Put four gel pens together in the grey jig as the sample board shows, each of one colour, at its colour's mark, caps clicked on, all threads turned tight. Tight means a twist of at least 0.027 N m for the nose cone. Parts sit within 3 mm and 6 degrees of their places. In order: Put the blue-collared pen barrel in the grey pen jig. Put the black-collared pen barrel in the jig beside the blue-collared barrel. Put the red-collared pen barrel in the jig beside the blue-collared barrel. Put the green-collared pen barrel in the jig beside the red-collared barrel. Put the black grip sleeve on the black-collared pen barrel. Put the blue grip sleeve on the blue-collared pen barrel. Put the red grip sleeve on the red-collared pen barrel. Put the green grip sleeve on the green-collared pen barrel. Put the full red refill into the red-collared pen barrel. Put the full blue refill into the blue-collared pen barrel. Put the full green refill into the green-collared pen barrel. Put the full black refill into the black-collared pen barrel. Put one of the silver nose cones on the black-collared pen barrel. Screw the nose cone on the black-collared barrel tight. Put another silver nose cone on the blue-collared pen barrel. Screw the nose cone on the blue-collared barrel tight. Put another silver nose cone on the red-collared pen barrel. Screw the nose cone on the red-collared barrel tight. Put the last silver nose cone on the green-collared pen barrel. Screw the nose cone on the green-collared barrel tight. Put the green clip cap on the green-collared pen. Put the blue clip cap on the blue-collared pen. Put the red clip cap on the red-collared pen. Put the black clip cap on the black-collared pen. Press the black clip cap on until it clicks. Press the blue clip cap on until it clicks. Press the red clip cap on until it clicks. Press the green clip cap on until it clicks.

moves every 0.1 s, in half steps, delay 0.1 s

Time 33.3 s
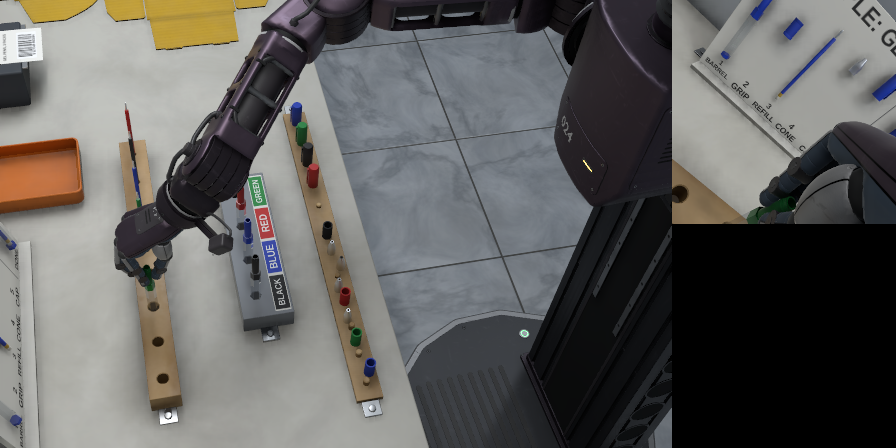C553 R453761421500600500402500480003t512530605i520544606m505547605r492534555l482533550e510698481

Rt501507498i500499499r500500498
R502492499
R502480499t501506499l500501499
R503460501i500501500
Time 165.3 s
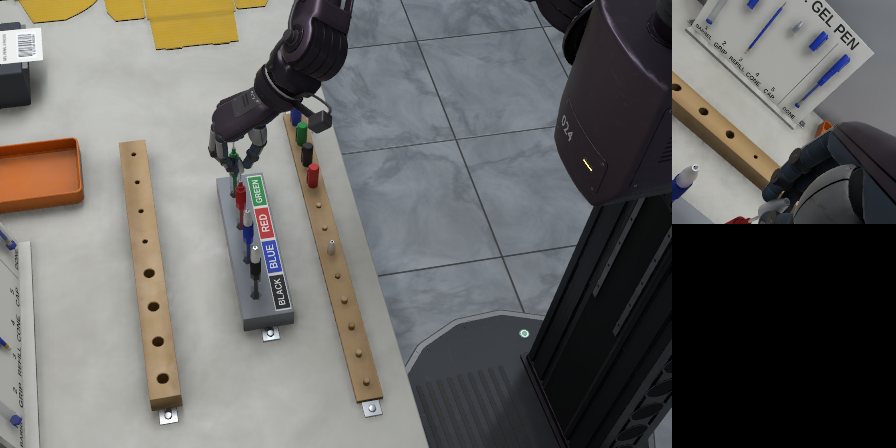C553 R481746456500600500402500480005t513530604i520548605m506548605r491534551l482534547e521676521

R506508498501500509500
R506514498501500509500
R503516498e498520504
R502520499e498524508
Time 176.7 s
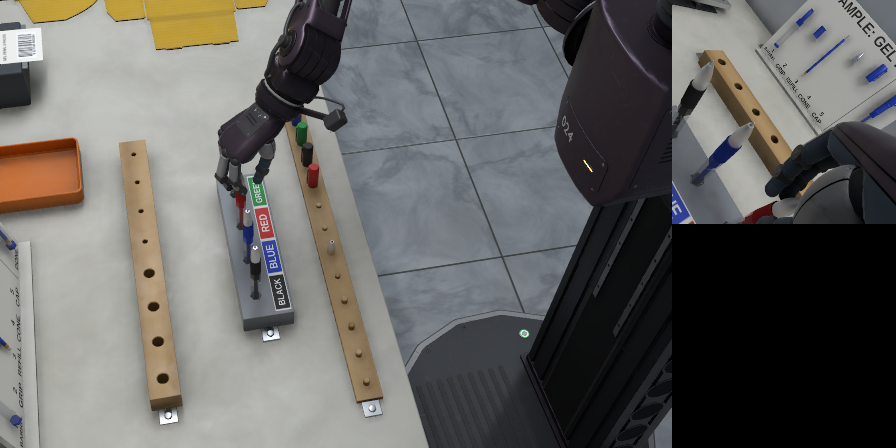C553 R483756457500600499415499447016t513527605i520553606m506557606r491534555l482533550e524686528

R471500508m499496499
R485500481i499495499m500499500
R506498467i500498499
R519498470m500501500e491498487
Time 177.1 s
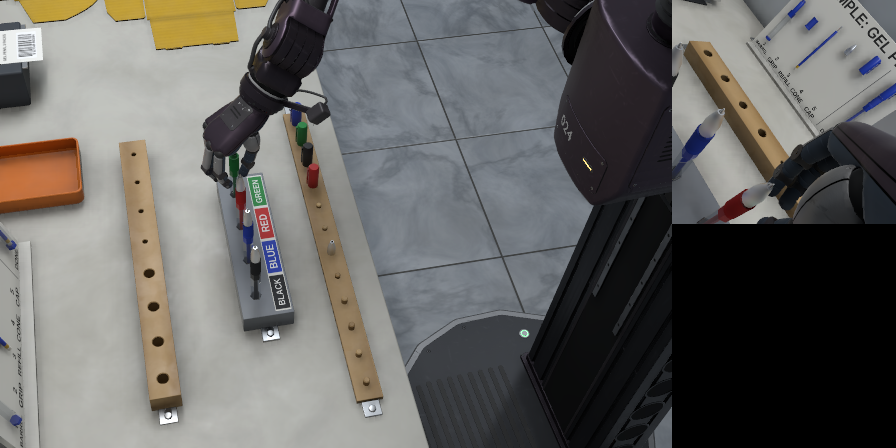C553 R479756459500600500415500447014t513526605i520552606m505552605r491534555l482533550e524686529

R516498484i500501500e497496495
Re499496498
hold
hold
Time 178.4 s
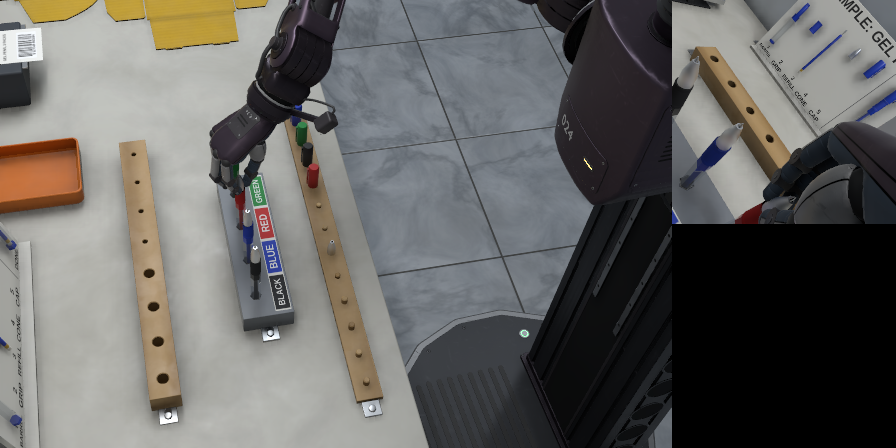C553 R481756456500600500414500450004t513532604i520548605m505549605r491534554l482533549e523686527

R503500498501544502500r500500498
R501500497503544501500r500500498l500500498e485500474
R501500497502544499500t504516494i499493498r500500498l500500498
R502498499500544500500
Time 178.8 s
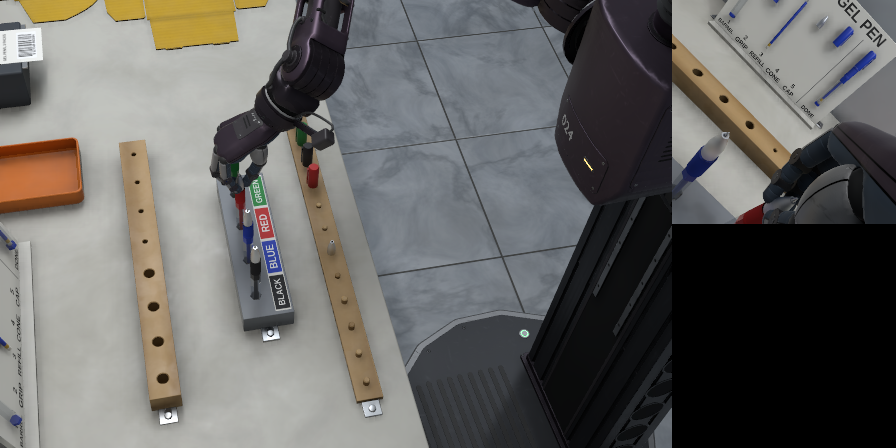C553 R481756456500600500403500475002t511533604i519547605m504549605r492534552l483533547e521688523

R502498499500544500500r500500498l500501498
R502500499500546500500e484496465
R502500499500546500500i498493497r500501498l500501498e482480456
R502500499500544500500e483468451
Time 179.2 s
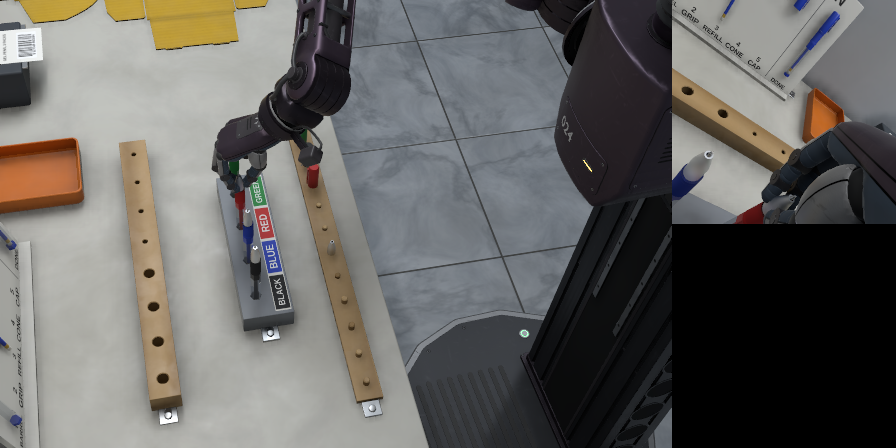C553 R481756456500600500400500505001t510533604i520547605m504548605r492534550l482534544e518688518

R502500499502544499500e484460445
R502500499502544499500e487458441
R502500499500544500500r500501499l500501499e490458439
R502500499501544502500e493462440
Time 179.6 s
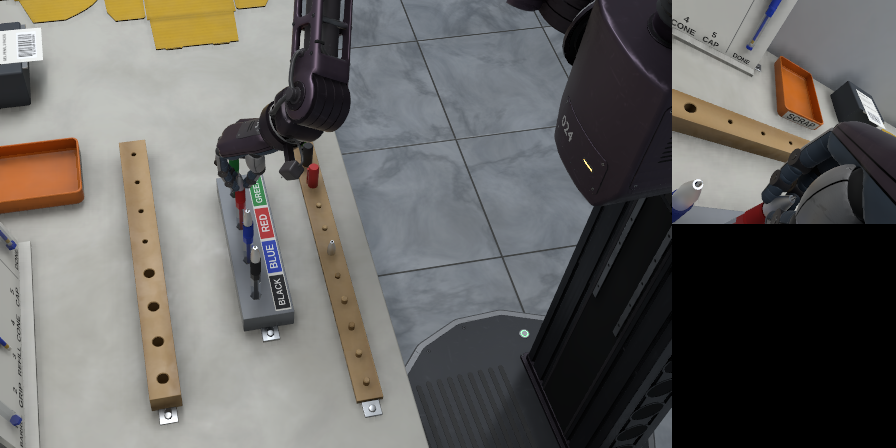C553 R481756456500600500406500533001t509533604i520546605m504548605r492535548l482534543e515681508

R502498499500542500500e495468443
R502498499502530499500
hold
Ri499496498m501490495
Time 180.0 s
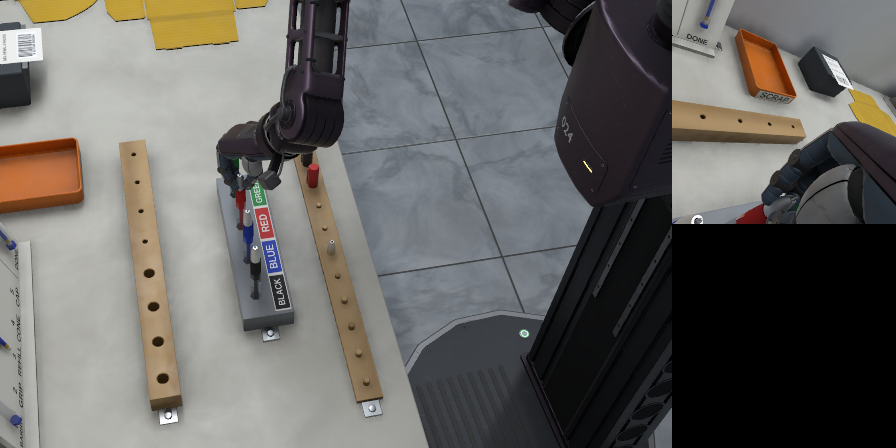C553 R481756456500600500418500557001t508534603i520545604m504549605r492536547l482535542e514675497

Rt508516493
hold
Rt504508498i499498500m499495498e501494497
Rt500499500i499499500m499500500
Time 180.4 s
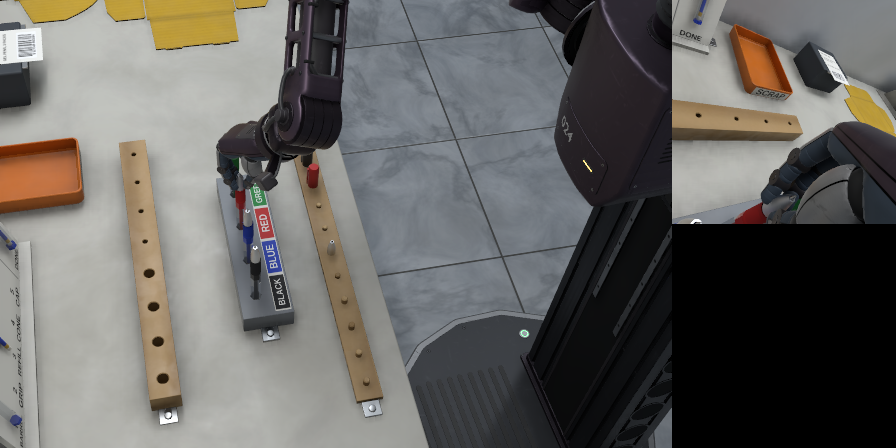C553 R481756456500600500418500558001t508534603i521545604m506549605r492536547l482535542e513675497

Rt500497500i499502500m499502500e502490492
Rt500496500i500504500m500504500
Rt502489500i501512500m500510499r500500501l500500501
R503498501t504487501i501514501m500510500r500499504l500498504
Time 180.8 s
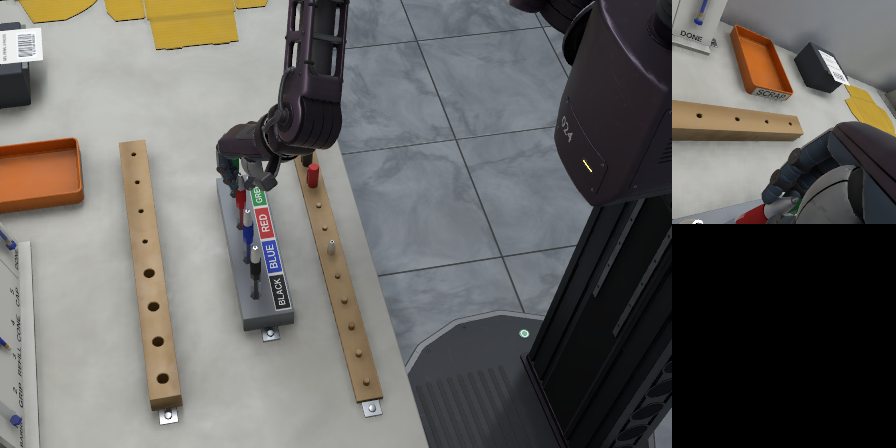C553 R481756456500600500418500558006t508530604i520547604m504552605r492536547l482535542e514673496

Rt504491501i499510501m501505500r500499503l500499503
Rt503497500i499504500r500499505l501499505
Ri499500500r500499504
Rt501500500r500499504l501499503
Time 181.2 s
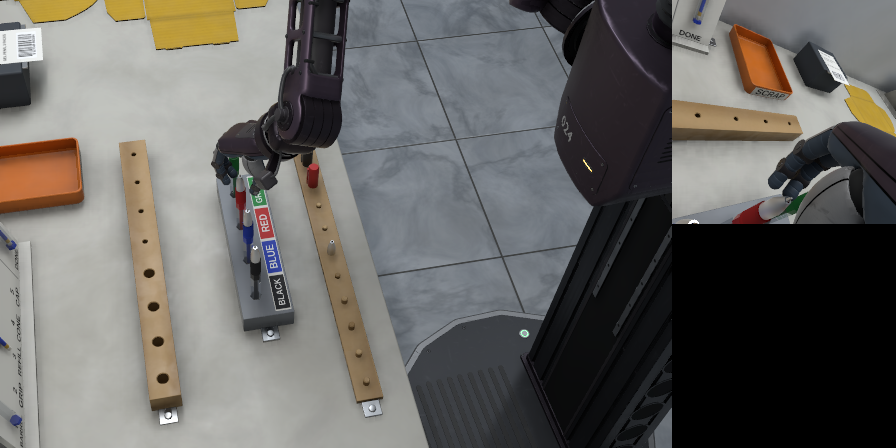C553 R481756456500600500418500558028t512519604i520559605m505560605r492534551l482534546e514673496

Rr500500502
R502498499l500500501e502490496
R502492499500494500500l500500501e505482497
R503480498500482500500
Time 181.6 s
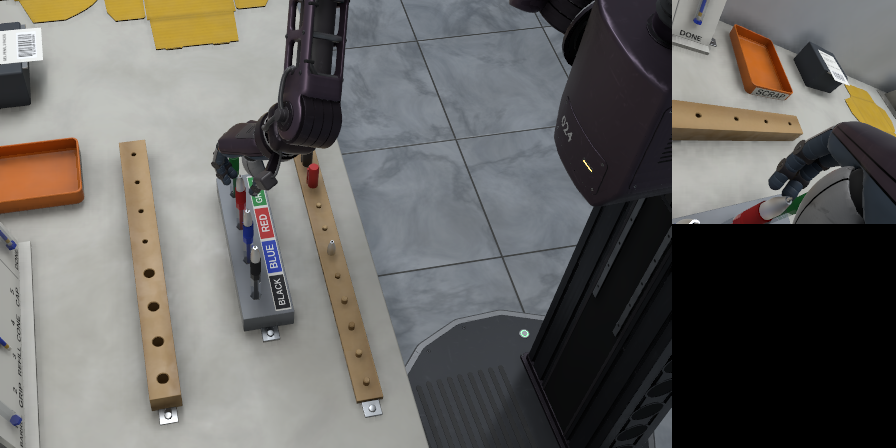C553 R481756456500600500418500558027t513519604i520559605m505559605r492534555l482533549e514673496

R506464498501474502500
R512448497499470503500
R533446492500470500500
R566456487500468500500
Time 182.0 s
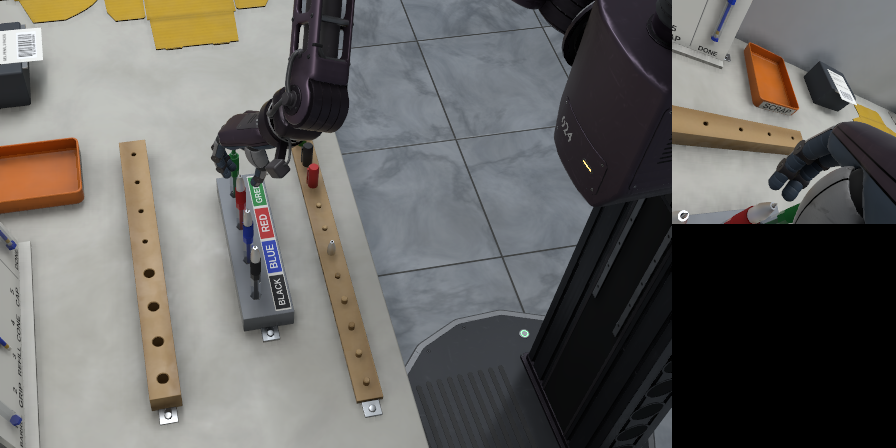C553 R482750456500600500411500545027t513519604i520559605m505559605r492534555l482533550e516667499

R589486481500470500500e511476509
R593522480500470500500e498500494
R581556481502470499500e484526480
R568580485501470497500e475552478
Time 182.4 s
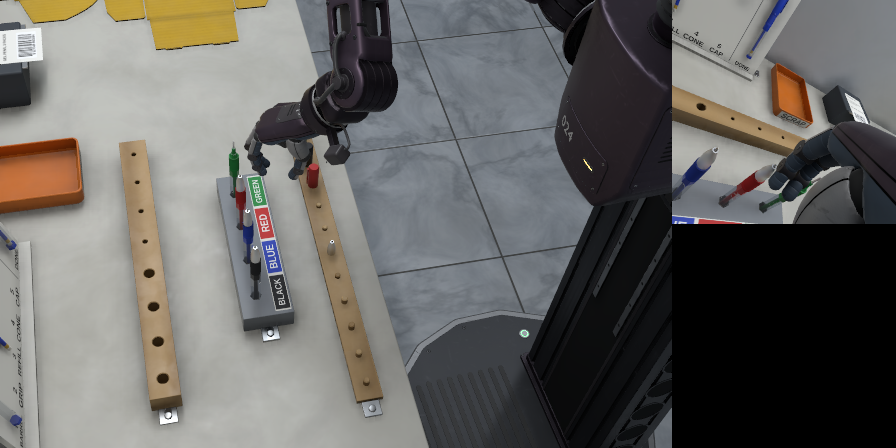C553 R496746453499600500404499526027t513519604i520559605m505559605r492534555l482533550e518663501

R557590488499470498500e473566478
R553592488499470498500e474584486
R546584490500468500500e480584492
R539574493500468500500e487572495
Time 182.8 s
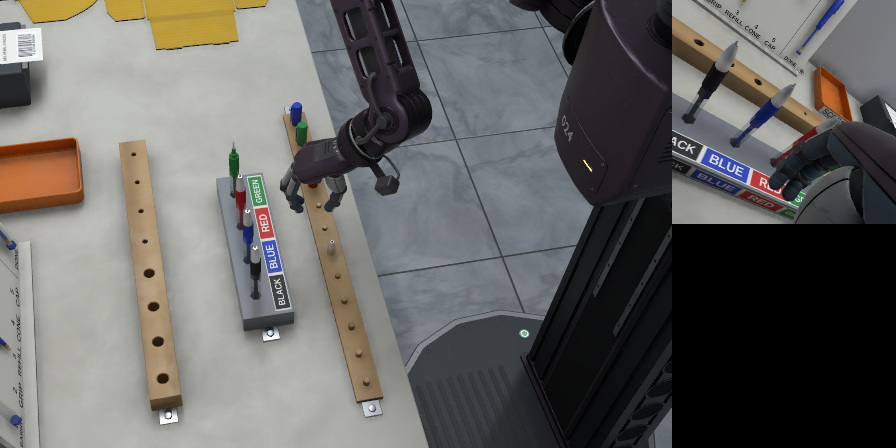C553 R507762451500600500400500506027t513519604i520559605m505559605r492534555l482533550e513675497

R527558494500470500500e492550496
R517540496500470500500e497532507
R509524496500476500500e500522517
R504510499500486500500
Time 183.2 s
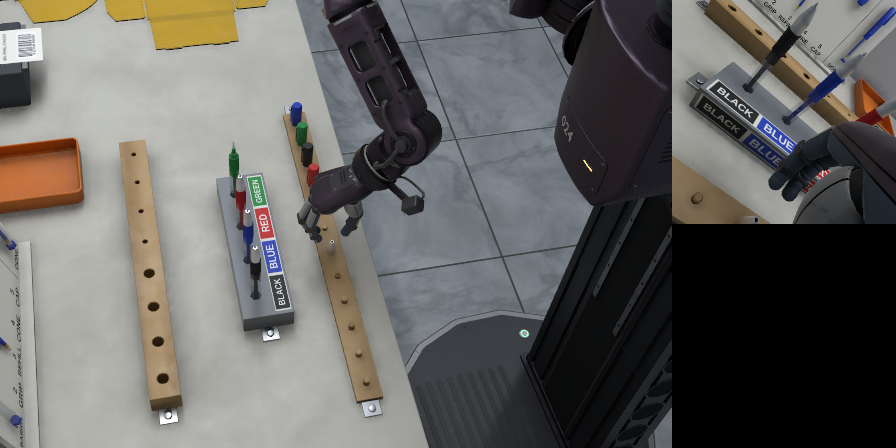C553 R513775449500600500401500486027t513519604i520559605m505559605r492534555l482533550e511686496

hold
hold
hold
R502514499t500505500i500495500m500495500e501524512
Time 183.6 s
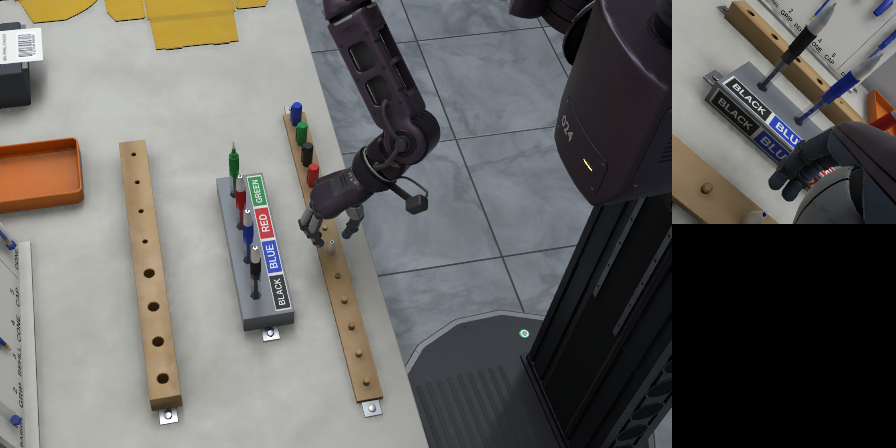C553 R513776449500600500402500480027t513519604i520559605m505559605r492534555l482533550e512687498

R502530499e501546516
R502536499i500495500m500495500
R502528499t500504500i500495500m500495500e503542512
R502516499i500495500m500495500
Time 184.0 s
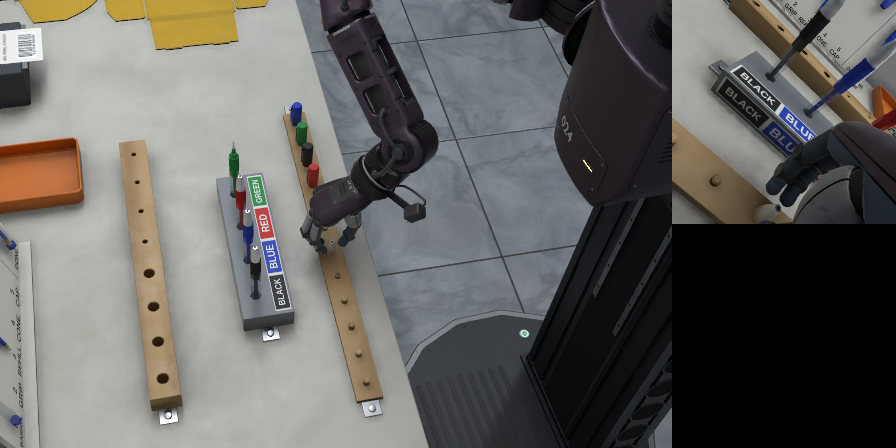C553 R513781449500600500402500480017t513524604i520554605m505554605r492534555l482533550e512693500

Rt500504500i500495500m500495500
Rt500504500i500495500m500495500
Rt500504500i500495500m500495500
Rt500501500i500494500m500495500
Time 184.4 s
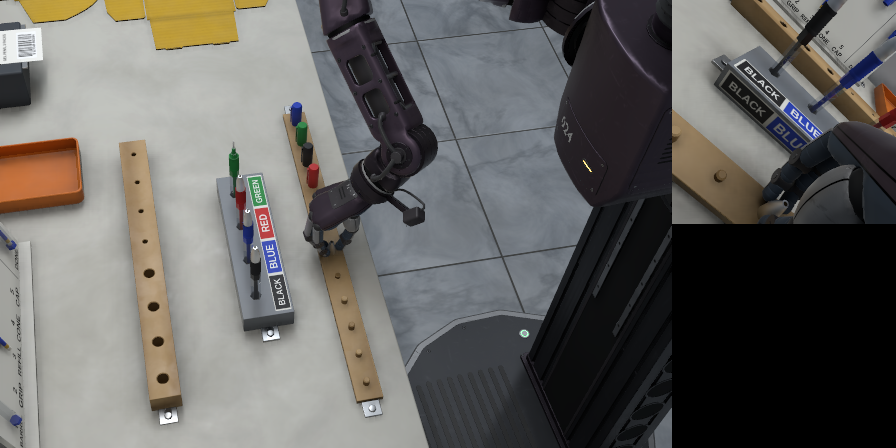C553 R513782450500600500402500480007t513528605i520548606m506548606r492534555l482533550e512697501

Rt500503499i499498499m500499499
Rt501506498m500499498r500500499l500500499
Rr500500498l500500498
Ri500498499r500500497
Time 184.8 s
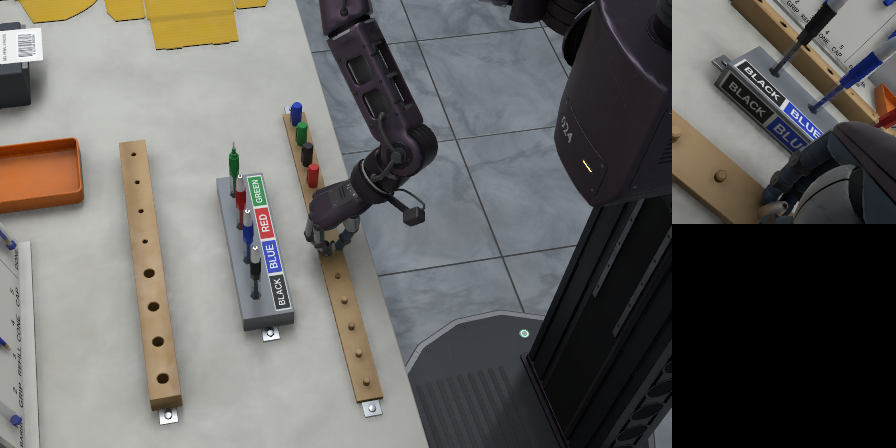C553 R513782450500600500402500480006t513528604i520547606m506547605r492534555l482533550e512697501

R502492499t501504499l500500498
R502480499
R497460499
R492442503r500501499l500501499e505450518
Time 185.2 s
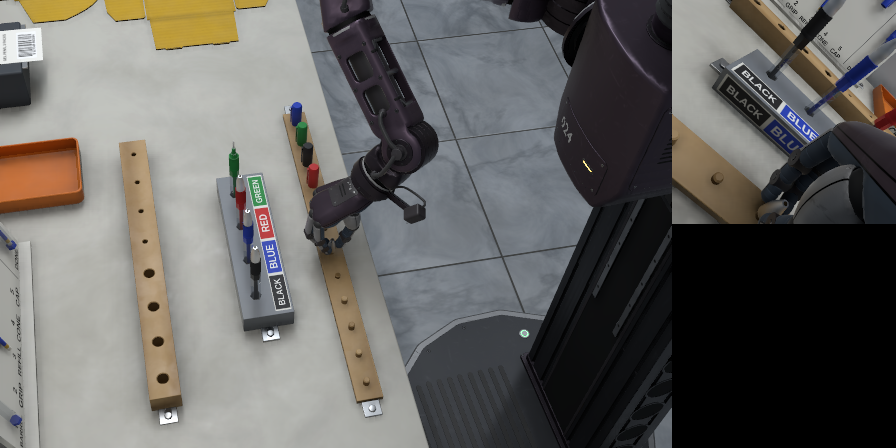C553 R513780450500600500402500480005t513529604i521547605m506547605r492534552l482533547e512696502

R482426510e510428529
R467410520e523424559
R453400527e537434579
R449398532e547450594
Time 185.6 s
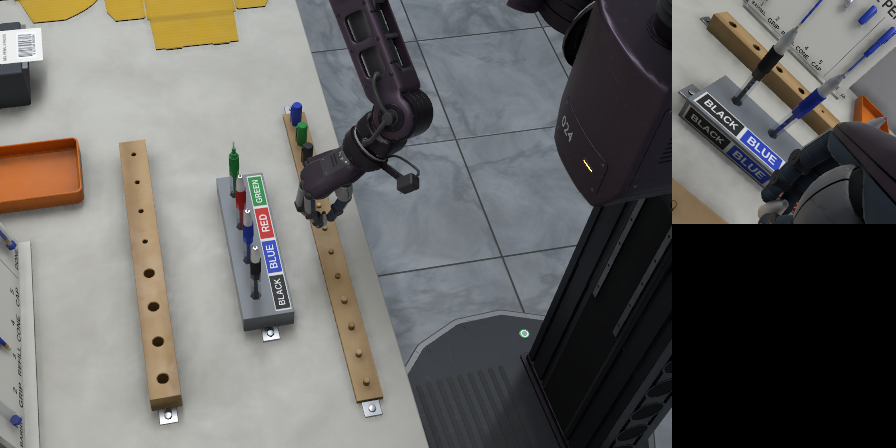C553 R508765452500600500402500480005t513529604i521547605m506547605r492535551l482534547e514684508

R443402534e550466592
R437410536e550480584
R426426541e545498573
R416452548e537510557
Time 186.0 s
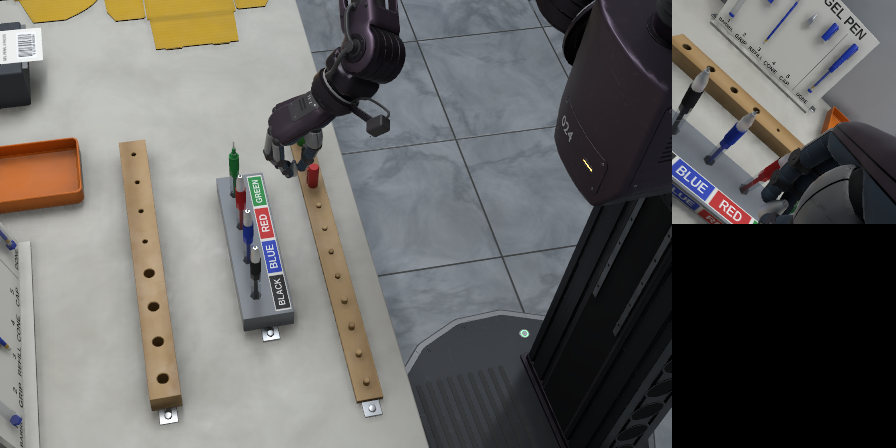C553 R497747459500600500402500480005t513529604i521547605m506547605r492535551l482534546e523676525

R417478549e525522541
R427498545e516524528
R445510533
R466516521
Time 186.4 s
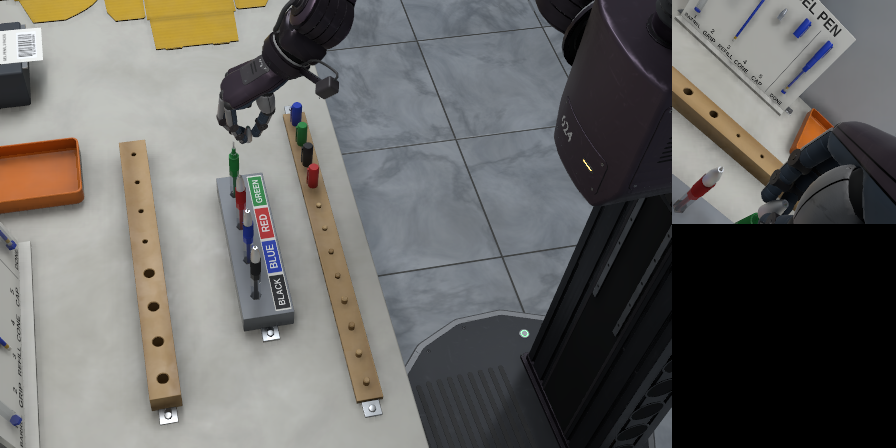C553 R482743469501600500402501480005t513529604i521547605m506547605r492535551l482534546e529679533

R482514510
R493508505
hold
R502500499
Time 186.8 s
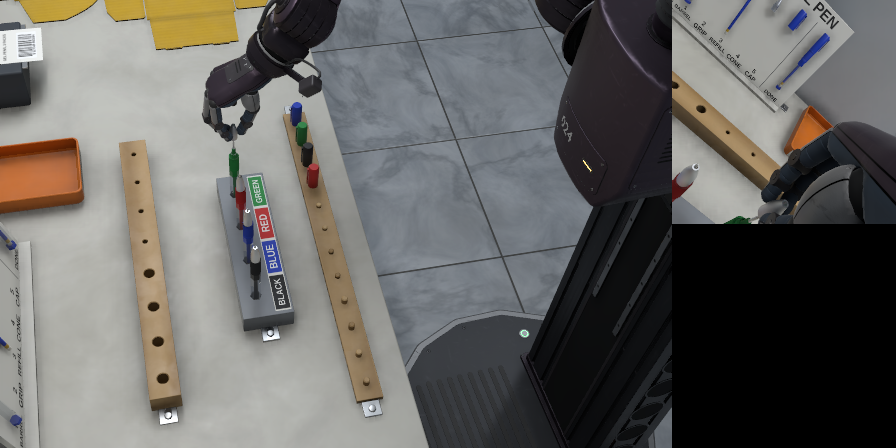C553 R478746471500600500402500480005t513529604i521547605m506547605r492535551l482534546e529681534

hold
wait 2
R502504499497500499500
R502508499495500496500
R502512499
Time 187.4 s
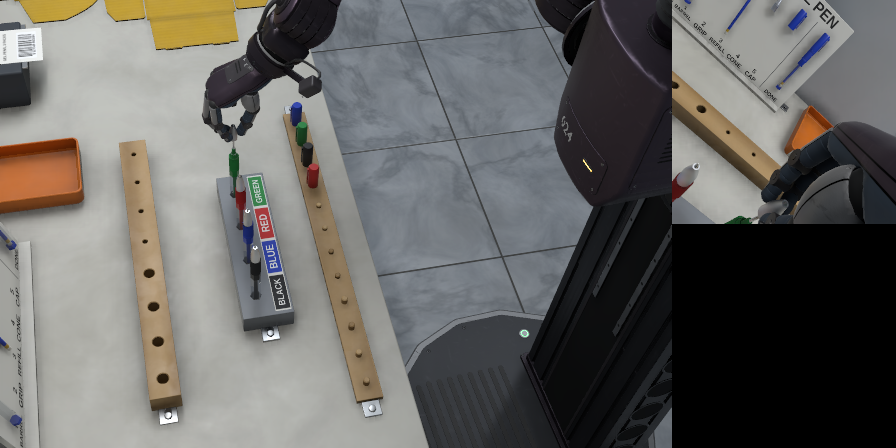C553 R478746471500600499402500480005t513529604i521547605m506547605r492535551l482534546e529681534

R502514499
R502520499
R503524498
R502526496
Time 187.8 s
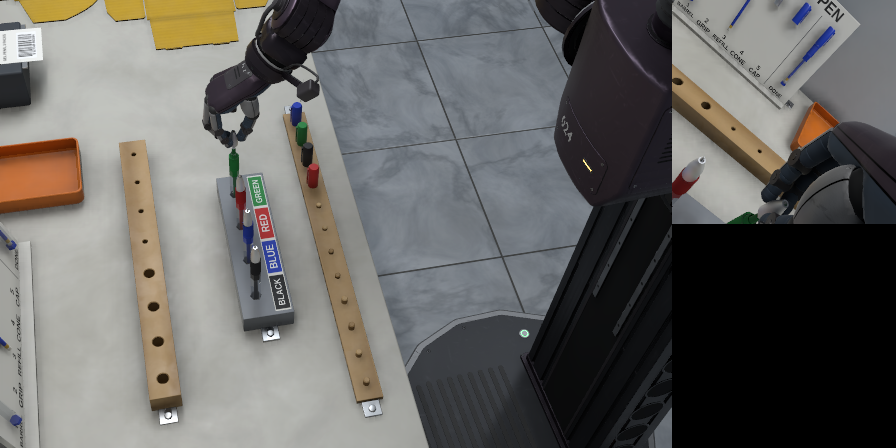C553 R478750471502600498402501480005t513529604i521547605m506547605r492535551l482534546e529683534

R501522497
R502516499
R502510499
hold
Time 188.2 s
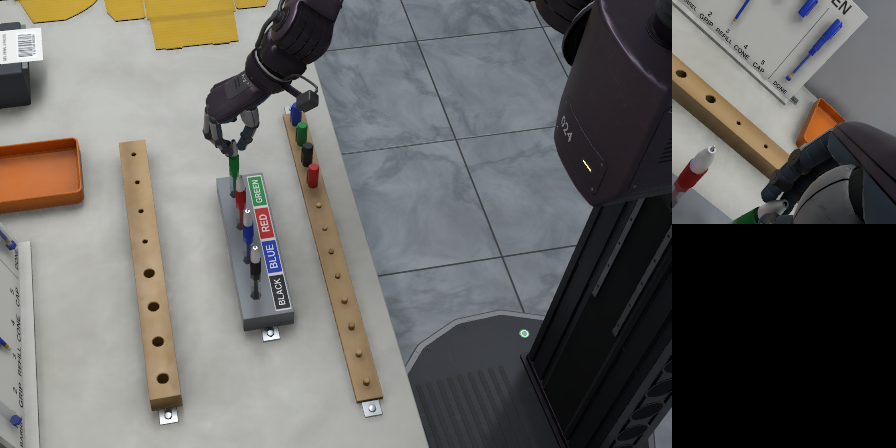C553 R478754471502600498402501480005t513529604i521547605m506547605r492535551l482534546e528685534

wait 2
Rt501503499m500499500
Rt500501500i500499500
Rt500499500i500501500m500501500
Rt500497500i500503500m500503500
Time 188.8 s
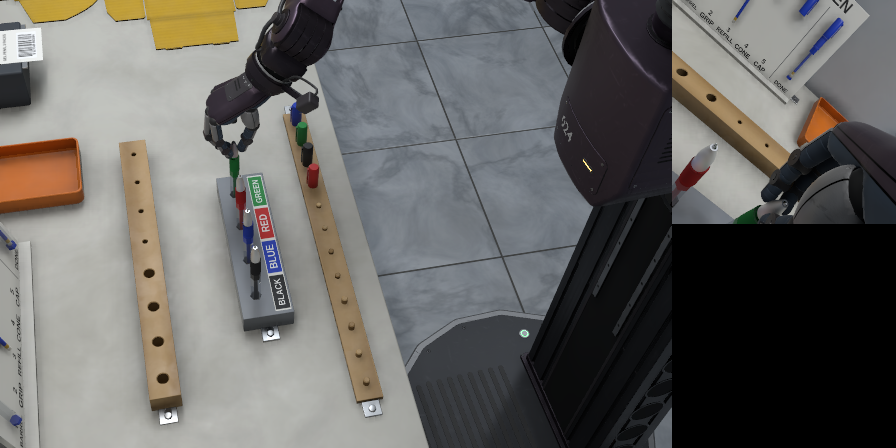C553 R478754471502600498402501480006t513528604i521547606m506548605r492535551l482534546e528686533

Rt500497500i500503500m500503500
hold
Rt501500500i500504500m500502500r500500502l500500501
Rt500501500m500502500r500499502
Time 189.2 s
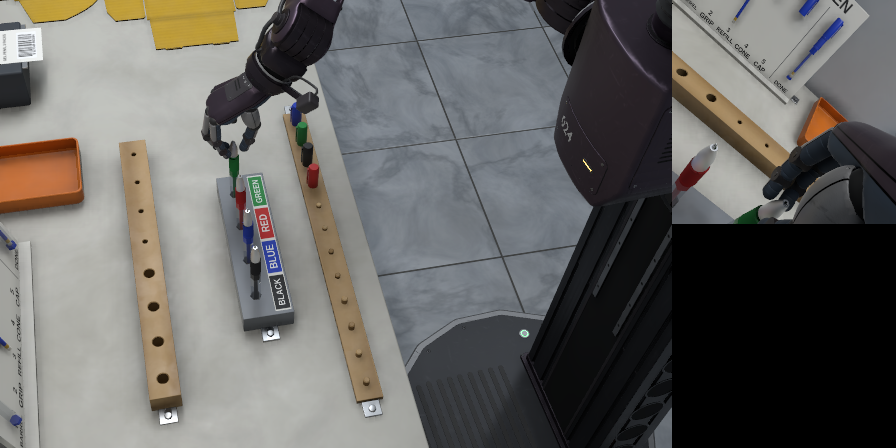C553 R478754471502600498402501480012t513526604i521550606m506551605r492535551l482534547e528686533

Ri499502500r500499503l500500501
R502500499l500500501
R501504497503498501500r500500502l501499502
R492506496504498502500
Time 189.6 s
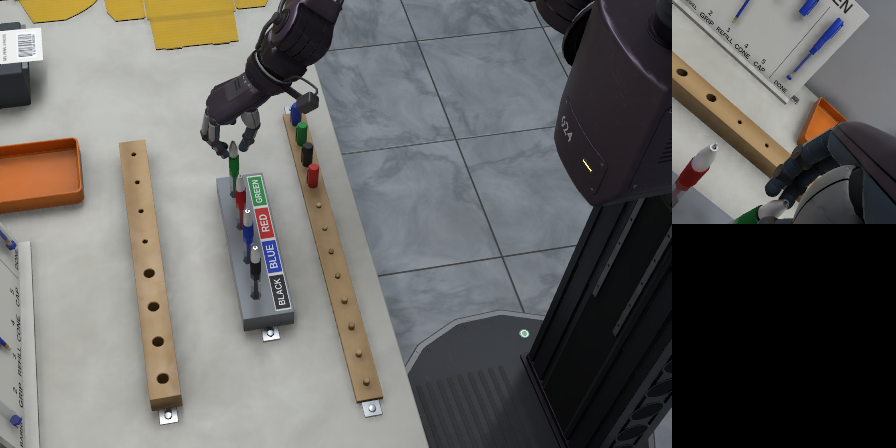C553 R478754471502600498402501480013t513526604i520553606m506552605r492534555l482534548e528686533

R483508490503498505500l500500501
R490504475502496503500l500500501
R507502464e482494474
R525500476500496500500
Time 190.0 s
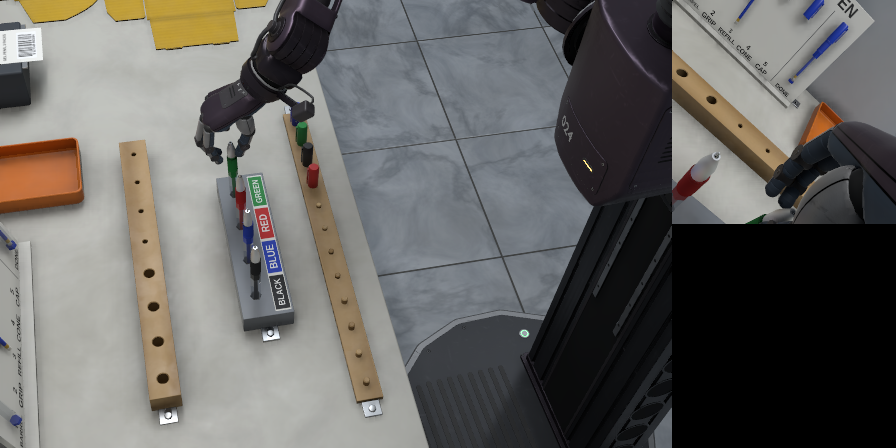C553 R476755468500600500403500477016t512524605i520553606m506552605r492534555l482533550e526686531

R533500499500496500500
R528498527500496500500
R514498539500494500500
R497498546
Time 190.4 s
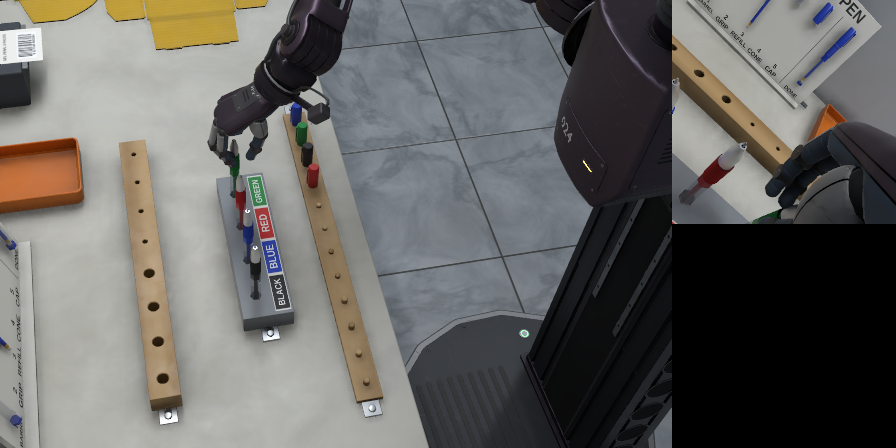C553 R481756469500600500403500475014t512526604i520553606m506554606r492534555l482533550e527686532

R488502547500496500500m499496499e529514536
R478500527500496500500m498494498e512514514
R471500500500496500500i499495498m499498499
R475498471500496500500i500498499
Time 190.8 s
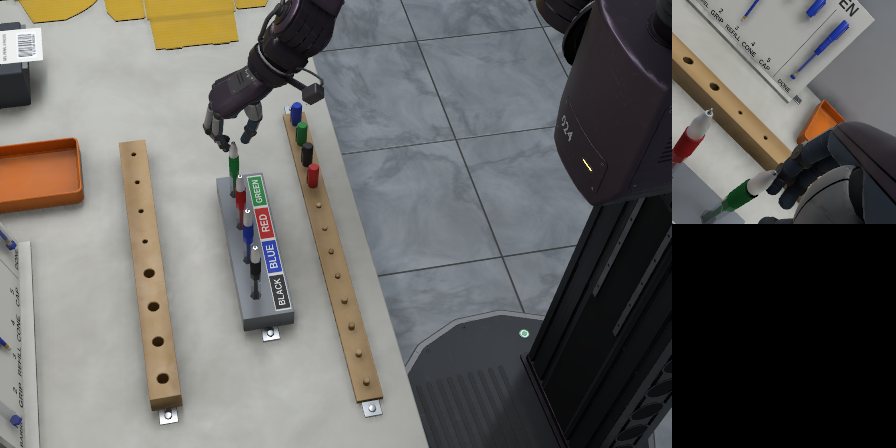C553 R478756475500600500404500472014t512526604i520554606m505552605r492534555l482533550e531687538

R488498455500496500500t500499500m500501500
R507500449500496500500
R521500452500496500500t501500500
R532498473500494500500
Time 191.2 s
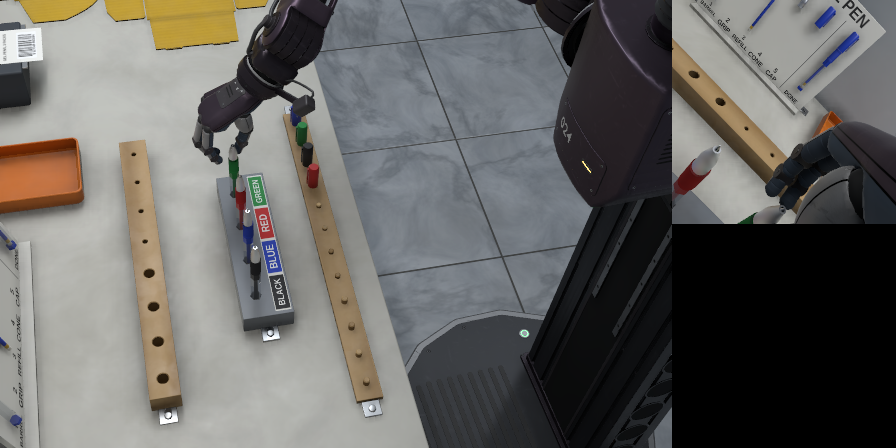C553 R476756468500600500405500469018t508521605i520552605m505553605r492534555l482533550e527687533

R534498501t504504499
R525498529501496502500t501502500
R509500542500496500500
R494500548500494500500
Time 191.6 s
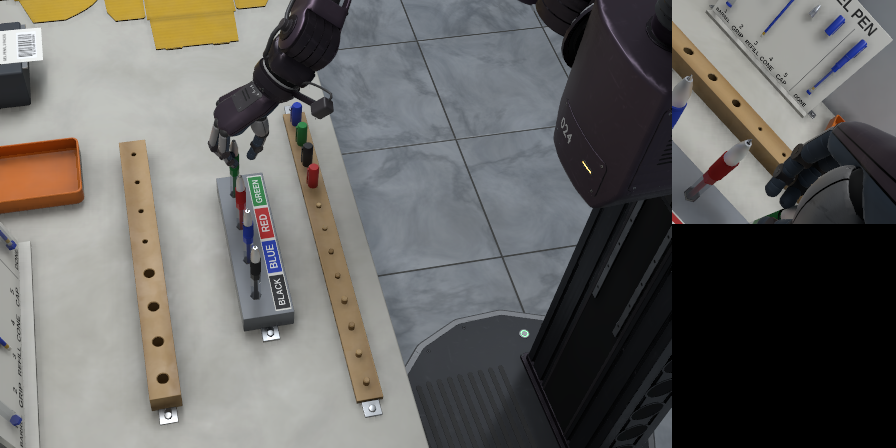C553 R481755469500600500406500466014t513526604i520552605m505554605r492534555l482533550e528688534

R483502546e521494524
R474500522500496500500m500495499
R469500497500496500500
R479500469500494500500m501500500
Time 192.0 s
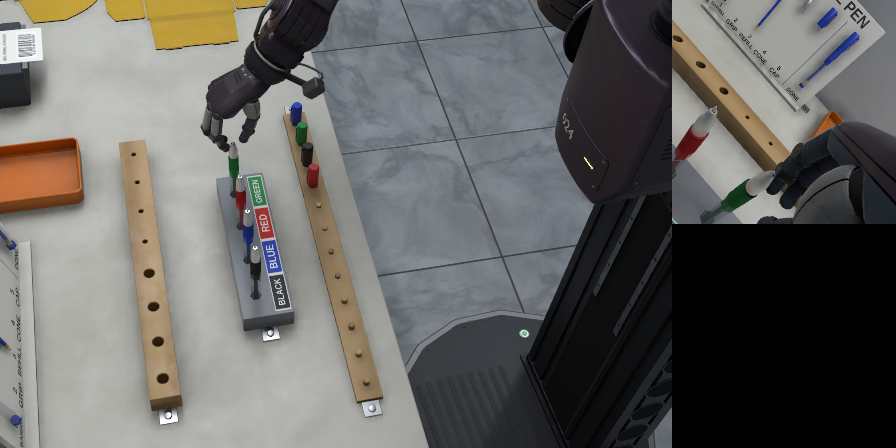C553 R477756475500600500407500463014t513526605i520553605m505552605r492534555l482533550e532687538

R494498456
R512498450501496502500m500501500
R524498454500496500500
R534498475500494500500
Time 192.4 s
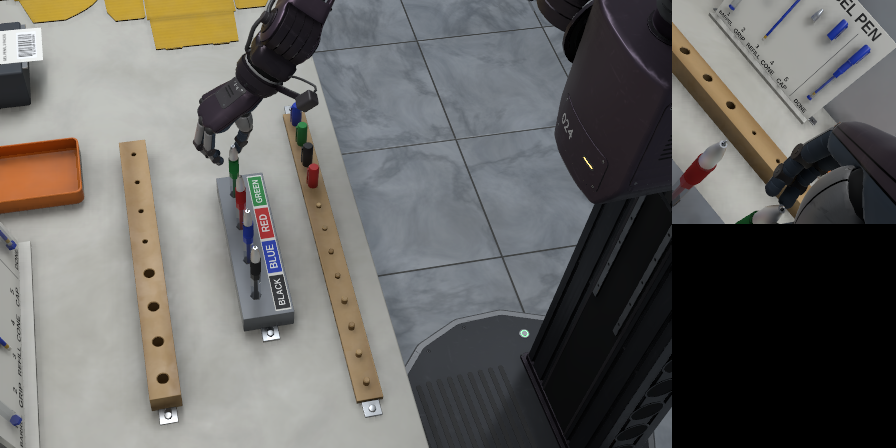C553 R476756468500600500408500461018t508522605i520553605m506553605r492534555l482533550e528687534

R536500502t504504499
R523500530500496500500
R505500543500496500500t500499500
R487498545500494500500t499499500
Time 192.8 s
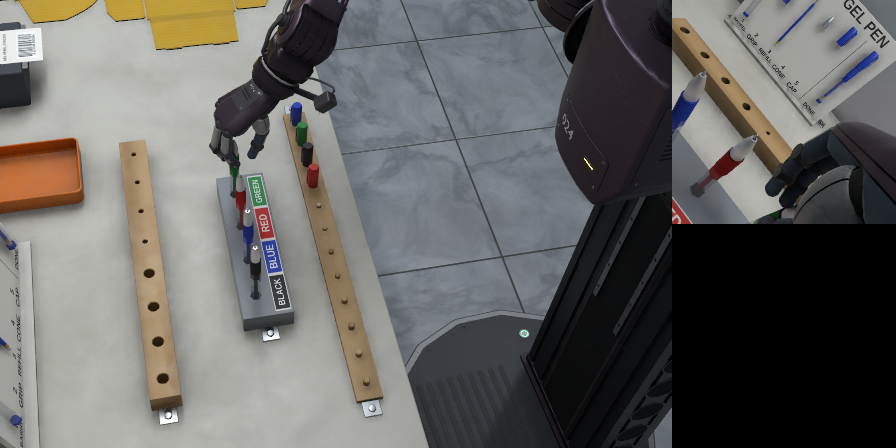C553 R481756469500600500409500458014t513527604i520553605m505554605r492534555l482533550e529688536

R479500544500496500500m499496499
R471500522500496500500m499494499e504490502
R471502496500496500500m500498499
R480498467i499497500m501500500
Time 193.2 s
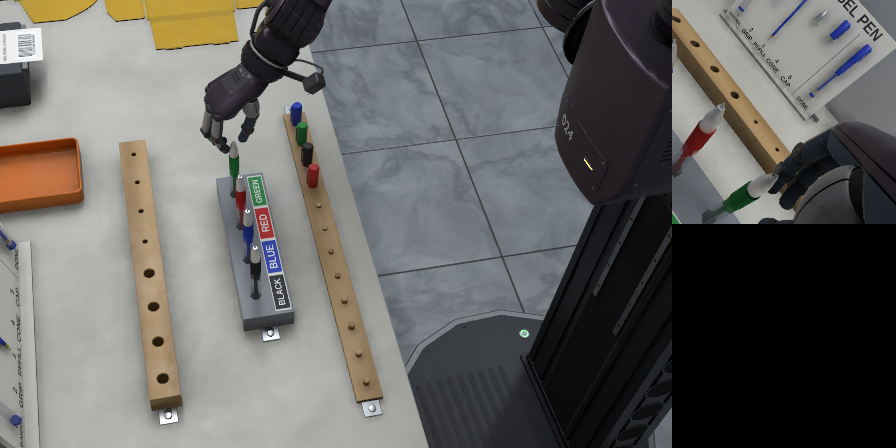C553 R477756475500600500411500455014t512526604i520554605m505552605r492534555l482533550e532688539

R497498453500496500500i500499500m500501500
R517498450500496500500
R528498456500494500500
R537498480t505503500
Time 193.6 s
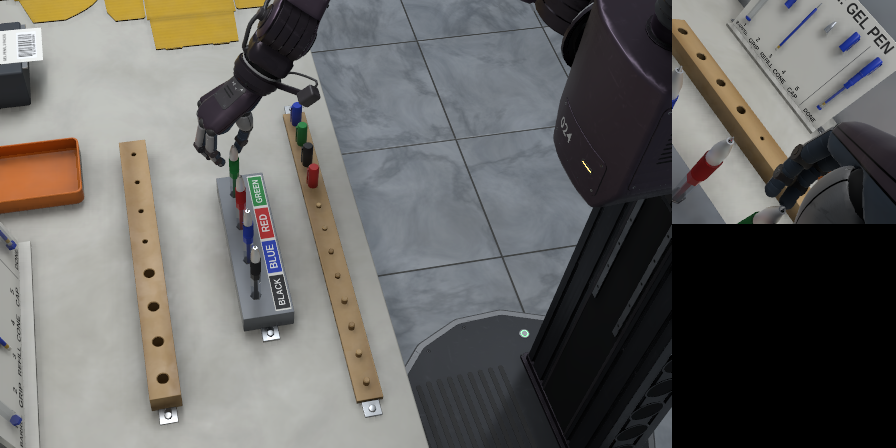C553 R476756468500600500412500452018t508522605i520552605m505553605r492534555l482533550e528687534

R533500506501496502500
R520500533500496500500t501501500
R500500543500494500500
R484498545
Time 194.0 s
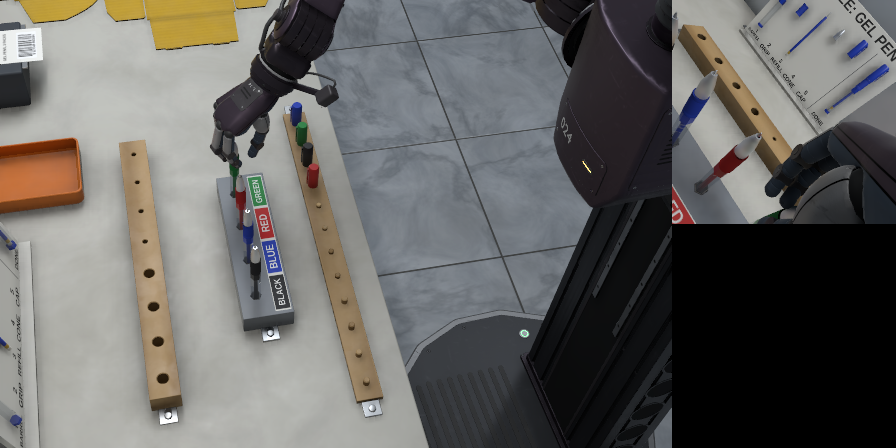C553 R481756469500600500414500449014t513526604i520552605m505554605r492534555l482533550e530687536

R476500543502496499500
R483500531500498500500m500495499
Ri498495499
R501500504
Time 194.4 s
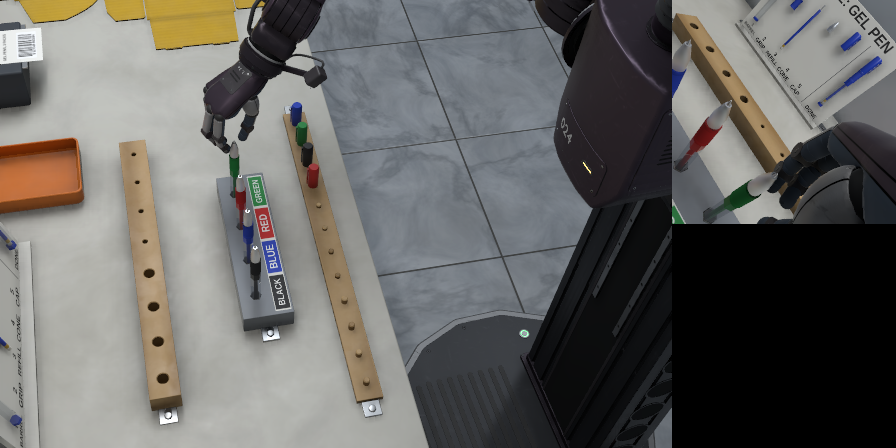C553 R478756476500600500415500447015t513526604i521554605m505553605r492534555l482533550e533687540

Rm500501500
Rm500501500
hold
R498500497
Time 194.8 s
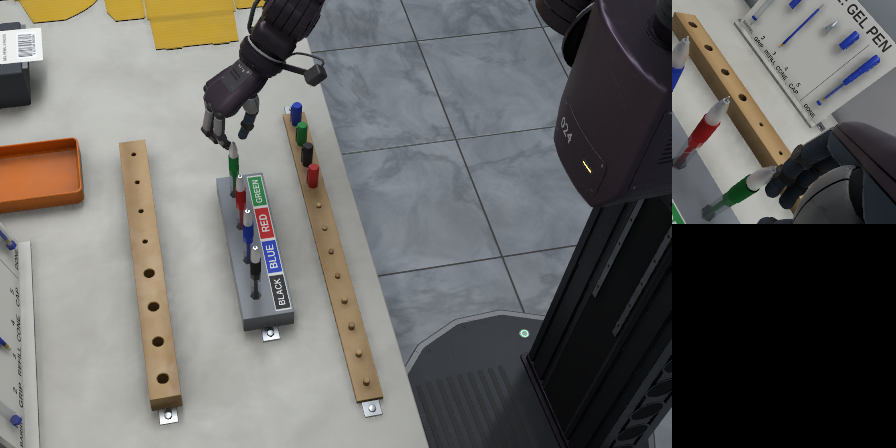C553 R478756476500600500415500448014t513526604i520552605m505553605r492534555l482533550e534688540

R488500486
R479500473
R486500461
R501498456
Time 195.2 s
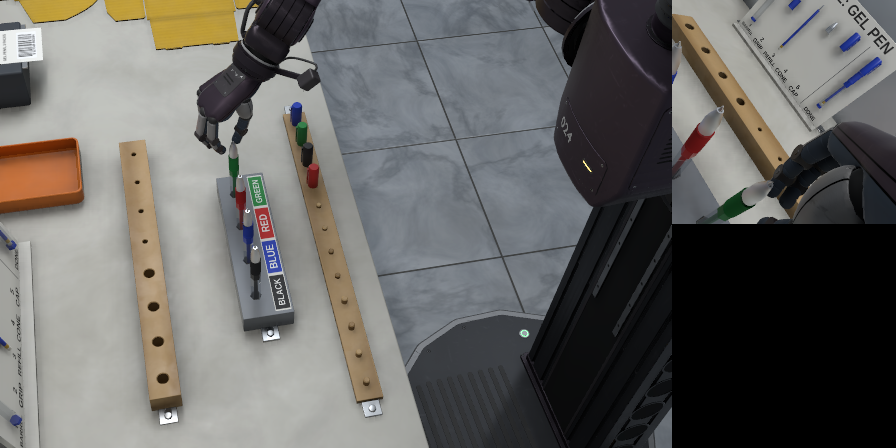C553 R475756474500600500415500448014t513526604i520552605m505553605r492534555l482533550e532687538

R520498455
R531498460
R537498480500500500500t504503500
R533500506
